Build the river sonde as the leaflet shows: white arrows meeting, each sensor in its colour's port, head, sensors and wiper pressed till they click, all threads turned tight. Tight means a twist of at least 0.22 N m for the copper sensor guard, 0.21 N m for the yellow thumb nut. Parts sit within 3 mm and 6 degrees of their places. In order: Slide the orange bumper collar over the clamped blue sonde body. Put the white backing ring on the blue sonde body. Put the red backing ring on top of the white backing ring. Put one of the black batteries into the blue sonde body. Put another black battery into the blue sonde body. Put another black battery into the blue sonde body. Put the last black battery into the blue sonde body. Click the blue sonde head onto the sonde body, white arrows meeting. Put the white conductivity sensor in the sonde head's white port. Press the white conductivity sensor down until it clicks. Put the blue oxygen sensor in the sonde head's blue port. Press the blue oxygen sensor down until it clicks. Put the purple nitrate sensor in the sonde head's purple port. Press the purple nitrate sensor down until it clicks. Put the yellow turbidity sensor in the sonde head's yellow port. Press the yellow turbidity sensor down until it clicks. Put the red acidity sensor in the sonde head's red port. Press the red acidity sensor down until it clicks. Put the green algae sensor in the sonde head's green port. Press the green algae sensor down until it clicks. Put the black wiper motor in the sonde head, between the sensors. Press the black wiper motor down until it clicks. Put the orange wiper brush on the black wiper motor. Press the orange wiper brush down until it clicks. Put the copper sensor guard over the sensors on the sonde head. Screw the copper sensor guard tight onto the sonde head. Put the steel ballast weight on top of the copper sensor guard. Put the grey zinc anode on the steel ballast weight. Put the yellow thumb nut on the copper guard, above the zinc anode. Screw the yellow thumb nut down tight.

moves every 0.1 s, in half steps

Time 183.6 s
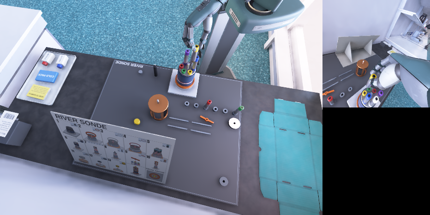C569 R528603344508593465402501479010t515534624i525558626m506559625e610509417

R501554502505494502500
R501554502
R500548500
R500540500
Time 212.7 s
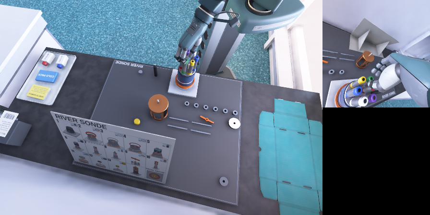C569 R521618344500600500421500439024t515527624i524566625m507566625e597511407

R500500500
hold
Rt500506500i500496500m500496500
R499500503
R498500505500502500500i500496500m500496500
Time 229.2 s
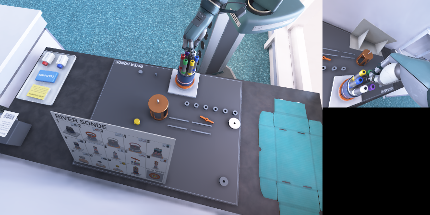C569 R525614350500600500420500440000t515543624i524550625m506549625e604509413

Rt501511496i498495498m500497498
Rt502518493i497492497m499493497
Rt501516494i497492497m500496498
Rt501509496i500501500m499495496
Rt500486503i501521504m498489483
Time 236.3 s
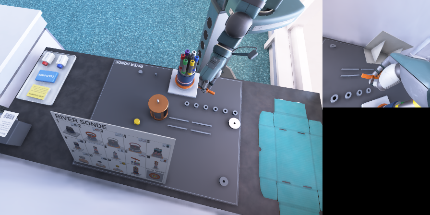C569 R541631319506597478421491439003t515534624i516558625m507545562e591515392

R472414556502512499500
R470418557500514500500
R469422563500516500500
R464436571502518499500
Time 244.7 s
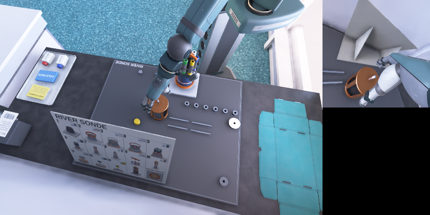C569 R492641309500600500425500434096t515488623i524606624m506606626e565536377

hold
hold
R500514500
R502528499
R502528499
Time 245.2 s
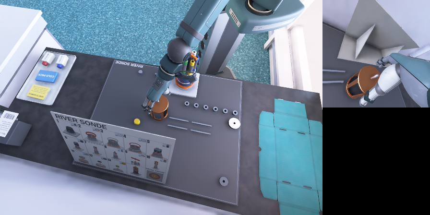C569 R492644309500600500425500434096t515488623i524606624m506606626e564537377

R500520500
R501512502
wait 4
Rt500505501i500497501m500498499
Rt500510501i500492501m500495499
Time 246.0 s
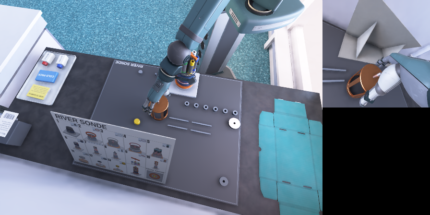C569 R492646309500600500425500434096t515488623i524606624m506605626e563538376

Rt500509501m500496500
Rt500507500i500494500m500494500
Rt500506500i500495500m500494500
Rt500502500i500495500m500495500
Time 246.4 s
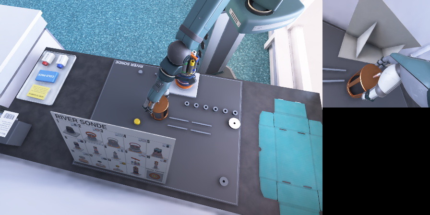C569 R492646309500600500425500434085t515498624i524597625m506598625e563538376

Ri500499500m500495500
Rt500504500i500498500m500499500
Rt500512501i500495501m500496500
Rt501520501i499491501m500493500
Rt501523500i499489501m500490500
hold
Rt501522500i499488501m500490500
R500486500
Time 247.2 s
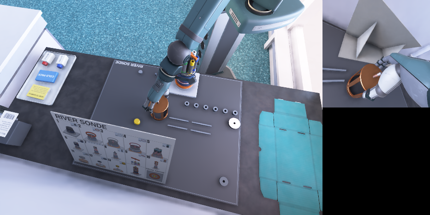C569 R492646309500600500425500434081t515500624i524596625m506596625e563538376

R501466502
R507446510
R516430519
R522416527
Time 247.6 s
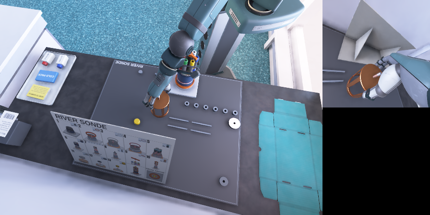C569 R494636311500600500424500434081t515500624i524596625m506596625e567532380

R529410535
R530408539500502500500
R530408539
R532408538502502499500
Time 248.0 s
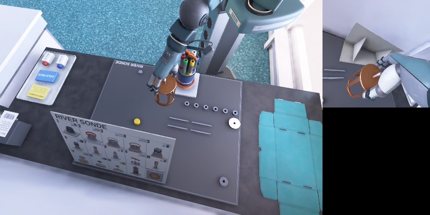C569 R500617319499600499424499435081t515500624i524596625m506596625e578521390

R533408539
R531406540502502499500
R531406540
R534410541501504497500
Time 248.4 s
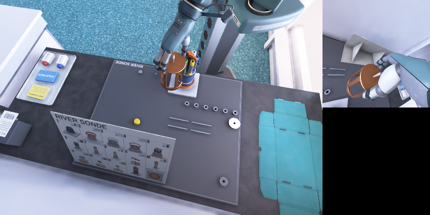C569 R507597327499600500423499436081t515500624i524596625m506596625e591513401

R537414547
R543430555500502500500
R553450565500504500500
R554472567
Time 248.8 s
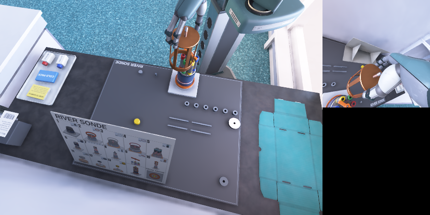C569 R517582339500600499421499438081t515500624i524596625m506596625e605509413

R548492561502504499500
R534508546
R521516530502502499500
R512514516
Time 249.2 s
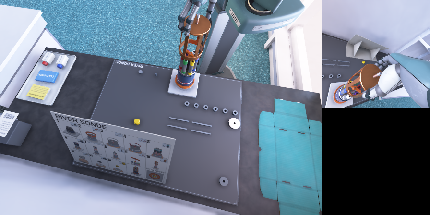C569 R525583349499600500420500440081t515500624i524596625m506596625e615509421

hold
hold
R500508500
R501518502
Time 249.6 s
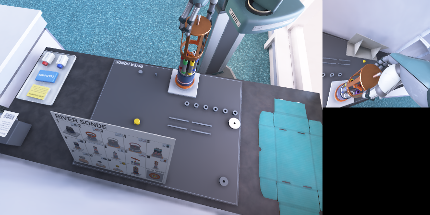C569 R526585350500600500420500440081t515500624i524596625m506596625e615509421

R501518502
R500516500
R500522500
R500530500
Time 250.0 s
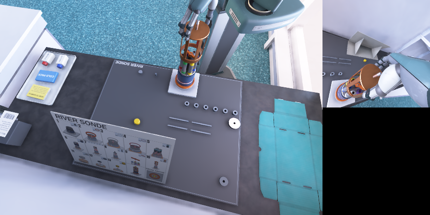C569 R526590350500600500420500440081t515500624i524596625m506596625e614509420

R500544500
R500556500
R501560502
R501558502
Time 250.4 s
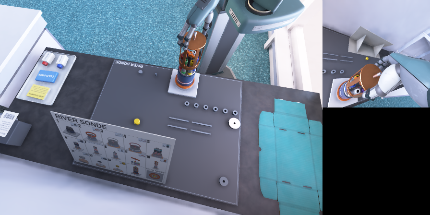C569 R526601350500600501420500440081t515500624i524596625m506596625e610509417

R500550500
R500544500
R501532502
R501520502
